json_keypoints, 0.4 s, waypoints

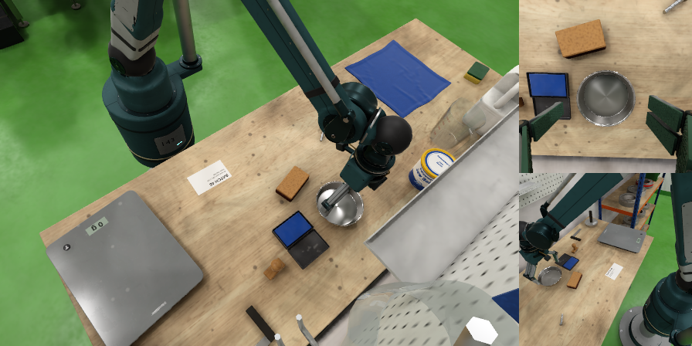R 759 263 91, 0 -1 -100, 0 100 -1, 164. Camera 867 -208 903, -34 34 -88, 62 78 6
{"arm": {"points": [759.0, 264.2, 211.4, 758.6, 170.8, 92.5, 758.8, 354.7, 90.3]}}

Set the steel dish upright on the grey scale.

{"arm": {"points": [759.1, 262.9, 148.6, 759.1, 171.0, 28.6, 759.1, 354.9, 28.6]}}
